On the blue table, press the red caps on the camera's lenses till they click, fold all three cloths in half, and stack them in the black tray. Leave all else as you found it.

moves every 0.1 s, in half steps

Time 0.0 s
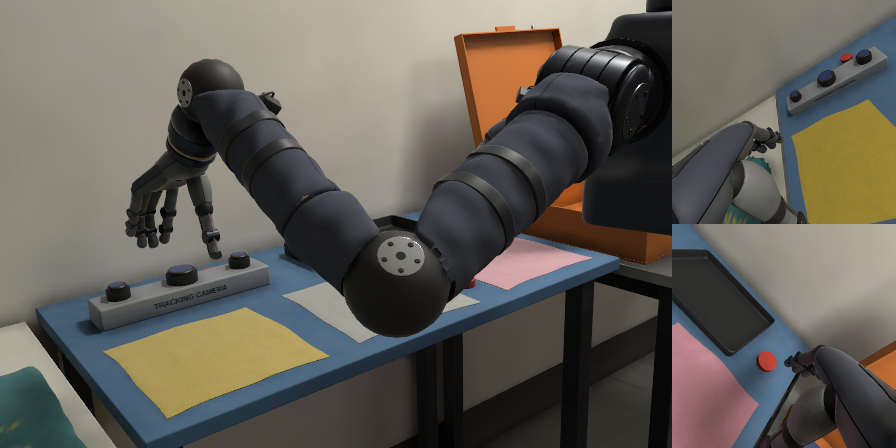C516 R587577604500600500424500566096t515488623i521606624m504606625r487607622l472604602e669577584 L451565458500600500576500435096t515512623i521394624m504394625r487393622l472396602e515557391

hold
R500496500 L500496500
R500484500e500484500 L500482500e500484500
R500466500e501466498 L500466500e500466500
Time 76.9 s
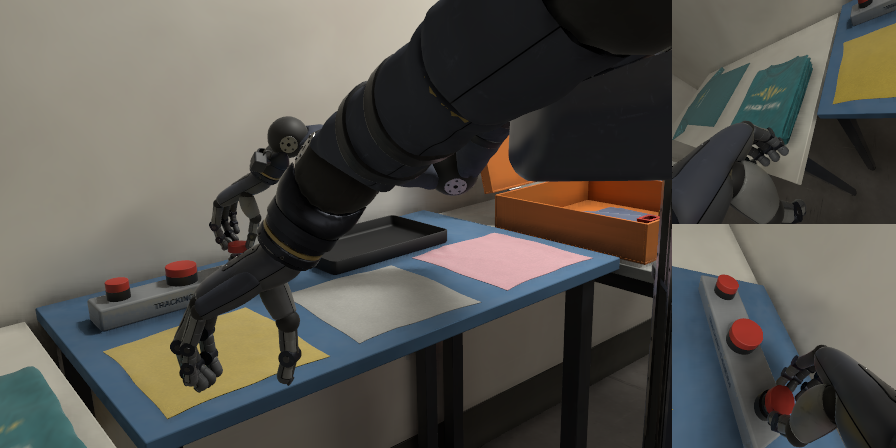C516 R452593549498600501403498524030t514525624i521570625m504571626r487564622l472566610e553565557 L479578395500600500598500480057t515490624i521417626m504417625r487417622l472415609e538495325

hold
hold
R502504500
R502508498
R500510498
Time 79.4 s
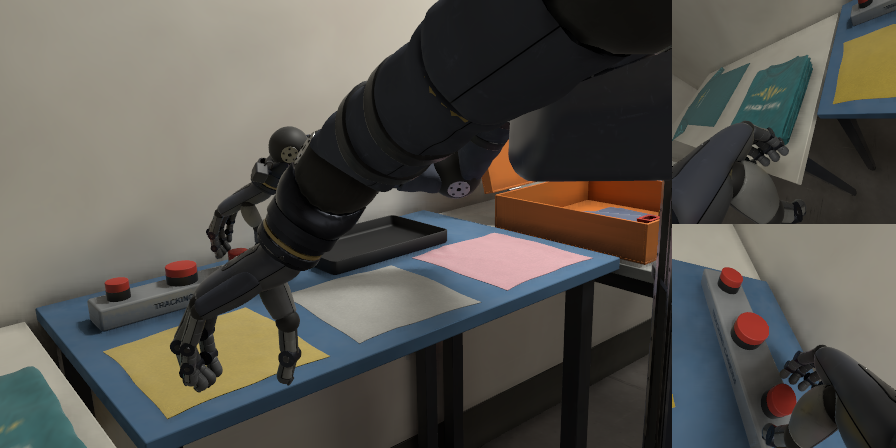C516 R452597548498600501403498524059t515510624i521584625m504584625r487582622l472585610e554566556 L479578395500600500598500480057t515490624i521417626m504417625r487417622l472415609e538495325

R500482500
R500462500i500499500m500499500
R509448494500498500500
R521444481500496500500
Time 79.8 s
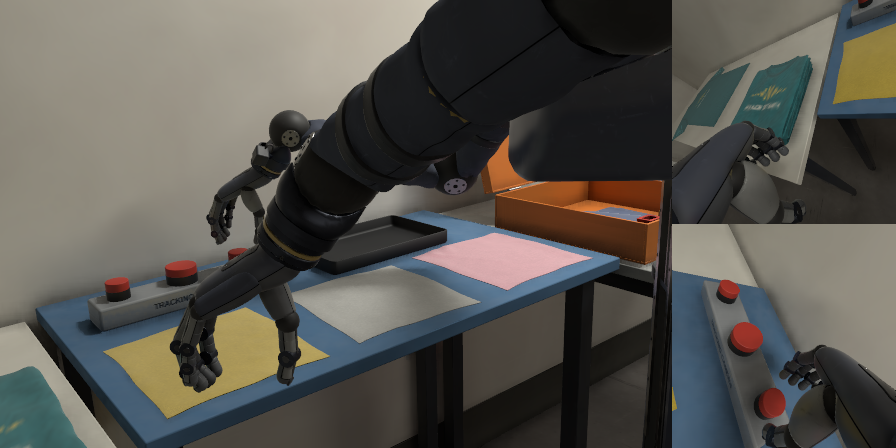C516 R453588547498600501403498523057t515510624i521583625m504583625r487583622l472585610e553565557 L479578395500600500598500480057t515490624i521417626m504417625r487417622l472415609e538495325

R543456462500492498500
R564474446500490498500
R576488435500488498500
R579494430500486498500
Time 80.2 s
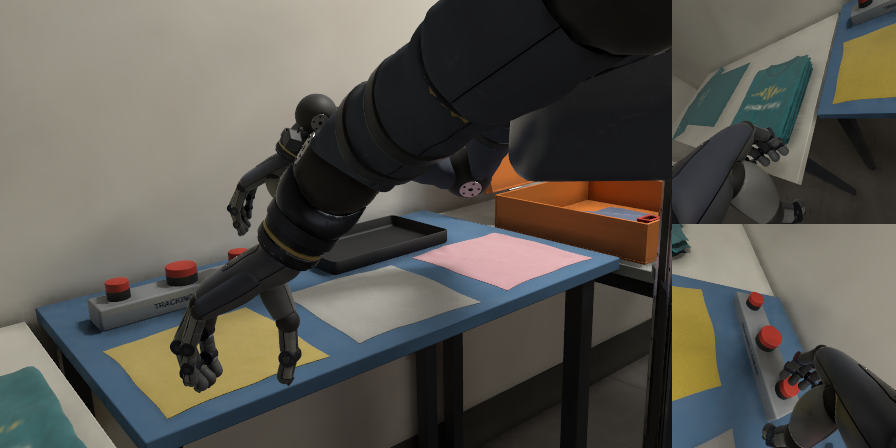C516 R468583535498600500401498515057t515510624i521583625m504583625r487583622l472585610e560567558 L479578395500600500598500480057t515490624i521417626m504417625r487417622l472415609e538495325

R581496428500486498500
R581496430500486498500
R576496435500486498500
R569498440500488498500
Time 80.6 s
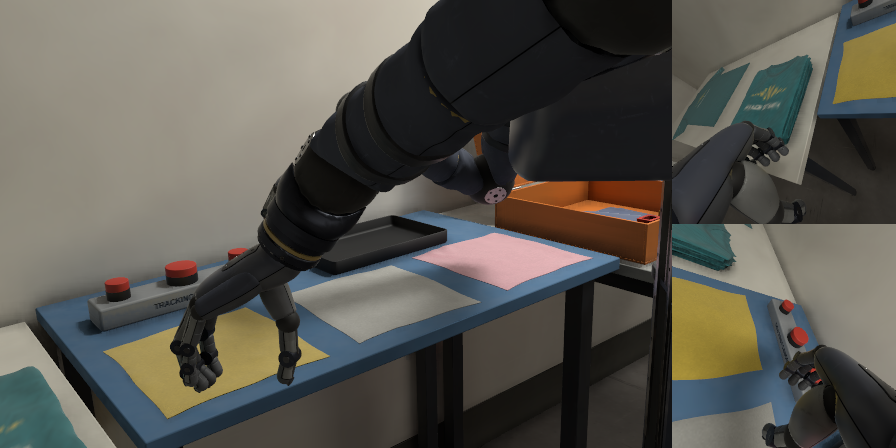C516 R485581520498600501400498505057t515510624i521583625m504583625r487583622l472585610e570570557 L479578395500600500598500480057t515490624i521417626m504417625r487417622l472415609e538495325

R552498454500492498500
R534498468500494498500
R519500484
hold
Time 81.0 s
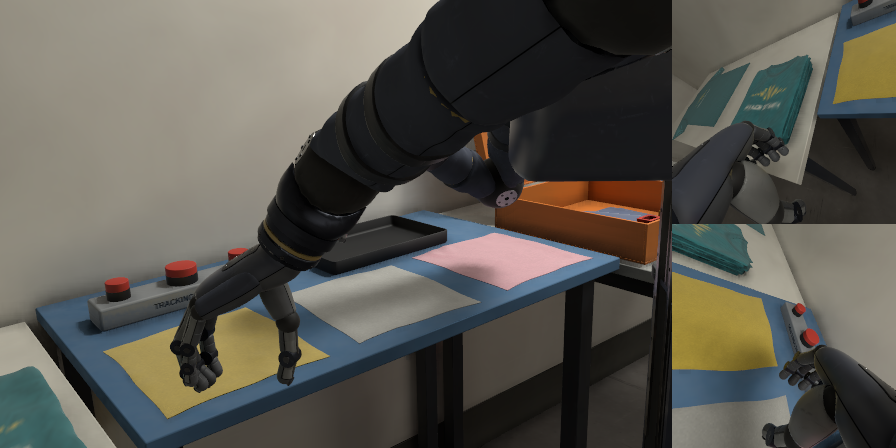C516 R492581514499600500400499502057t515510624i521583625m504583625r487583622l472585610e573572556 L479578395500600500598500480057t515490624i521417626m504417625r487417622l472415609e538495325

hold
hold
Lt500501500i500498500m500503499
Lt500507501i498491501m500517492r500509498l501504500
R500500498 Lt500516501i496483500m501532475r501529484l503524496
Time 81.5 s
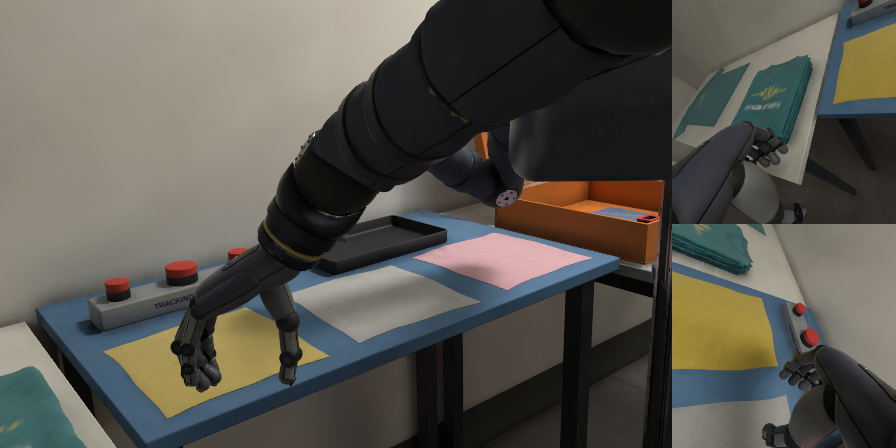C516 R492581514499600500400499501057t515510624i521583625m504583625r487583622l472585610e573572556 L479578395500600500598500480059t515494625i520411626m504429620r488422621l473418610e538495325

Lt500520499i495481498m502534459r502541461l507544477
Lt500515498i496487497m503521460r502530453l505540457
Lr501513463l503519456
Lr501502483l500503476
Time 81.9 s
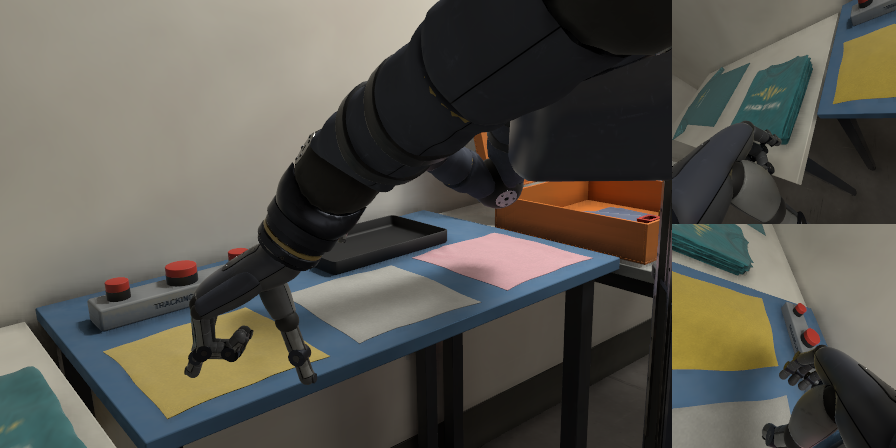C516 R492581514499600500400499501057t515510624i521583625m504583625r487583622l472585610e573572555 L479578395500600500598500480070t515512623i515396624m506457576r490460570l478462565e538495325

Lm500500497l500498492
Lr500500498l500499497
Ri500501500 Lr500500498l501500498
Rt500496501i499505501m500491497r500496499 Ll501500498
Rt500488501i497513501m501477485r500481492l502487500
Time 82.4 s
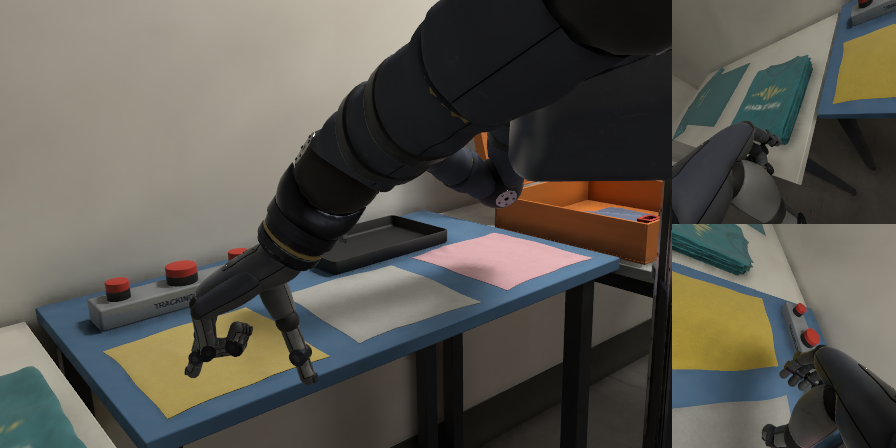C516 R492581514499600500400499501059t515508625i521587626m504577623r487581621l472584610e573572555 L479578395500600500598500480071t515512623i515396624m506457575r490460566l479461560e538495325

Rt500482500i495519499m502463463r502461471l505467489
Rt500482498i495516497m502472457r503463454l507455465
Rm501486470r502479456l504470457
Rr501495474l502489464
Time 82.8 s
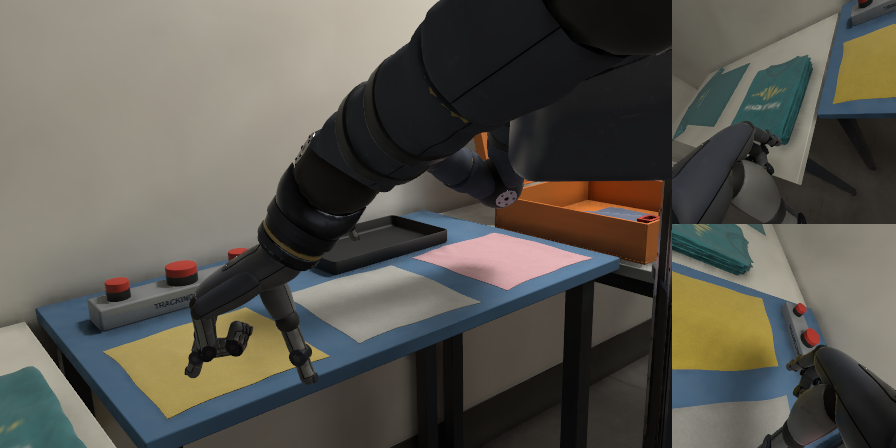C516 R492581514499600500400499501069t515489623i515602625m506544579r490540572l479538571e573572555 L479578395500600500598500480071t515512623i515396624m506457575r490460566l479461559e538495325

Rm500499494l500499484
Rl500501493
Rr500500499
Rl501500498
Rl501500499
hold
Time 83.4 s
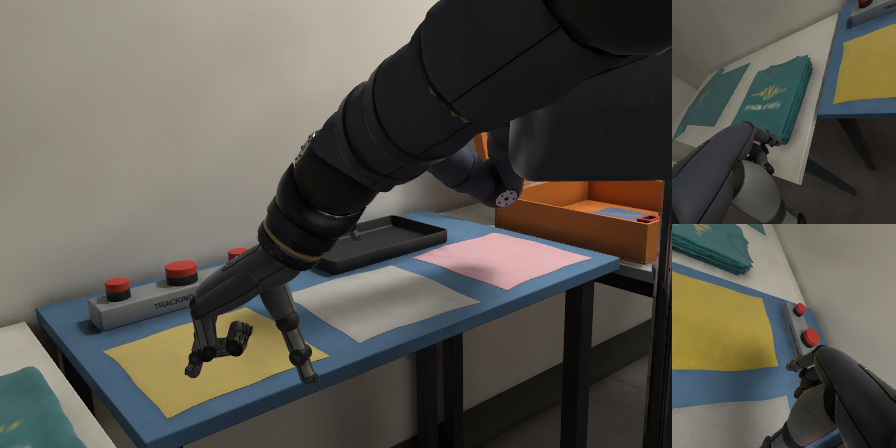C516 R492581514499600500400499501070t515488623i515602625m506543575r490540567l479539560e573572555 L479578395500600500598500480071t515512623i515396624m506457575r490460566l479461559e538495325

R498500498t500507501i500495500 L495500507500502500500t500491501i500505501
R495502495500504500500t500510501 L487502517500504500500e535616493
R492502491500510500500t500508501i500497500 L481506527500506500500t500492501i500505501e540664506
R486504484500516500500t500504500 L470508543500512500500i500500499e511666532
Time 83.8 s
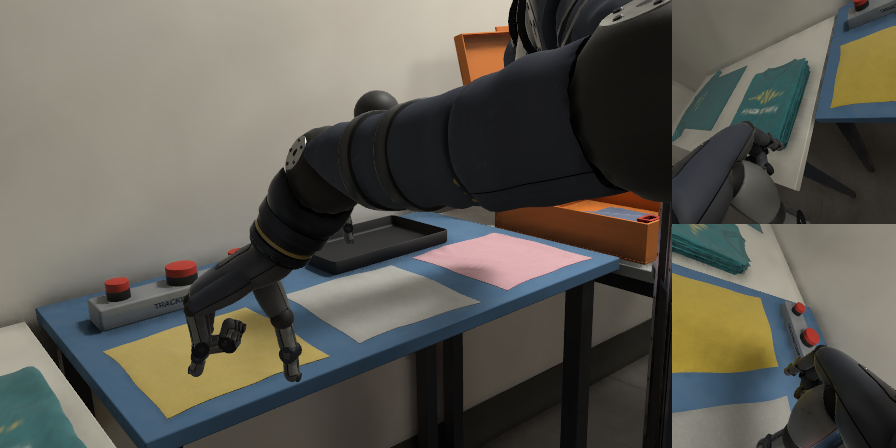C516 R491582513499600500400499505057t515497624i515594627m506543575r490540567l479539560e572573554 L476579398500600501597500477057t515503624i515405627m506457575r490460566l479461559e544517325

R482508481500520500500i500504498 L458510562500518500500e476642552
R477510478500522500500i500505498 L449512578500522500500i500496498
R475510477500524498500t500509501i499500500m500500499r500500499l500500499 L444512585498524500500i500496498
R476510474500526500500t500499500i500506498l499500500 L444512585500524500500i500496498
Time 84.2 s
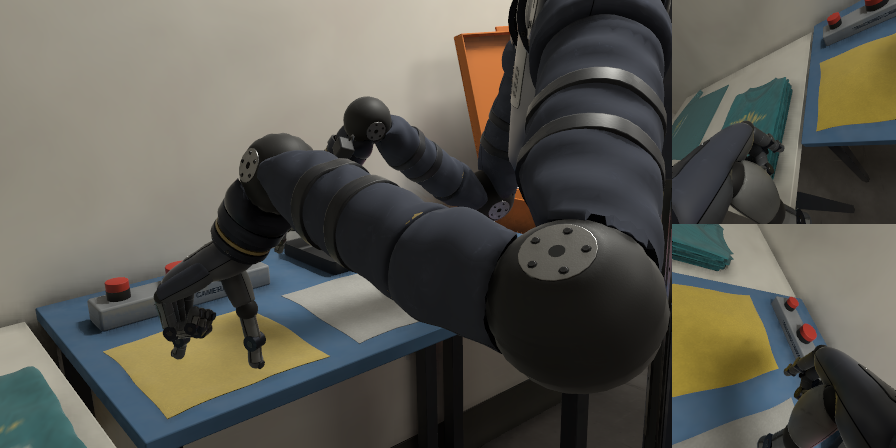C516 R486584508500600500402500522054t515500624i515593627m506543575r490540566l479539560e566576545 L466581414501600500593499462055t515502624i515407627m506457575r490460566l479461559e534543339

R476510472500526500500t500498500i500504498l500500501 L444512585500524502500t500497501i500494499
R478510472500524500500i500504498l500500501e469506460 L446512583500522502500t500484501i500507501m500500498r500500498l500500499
R476508474500524500500l501500500e469502462 L444512583500522502500t500501500i500496498m500500499r500499500l500500501
R477510476500526500500 L444512583500522502500r500500501
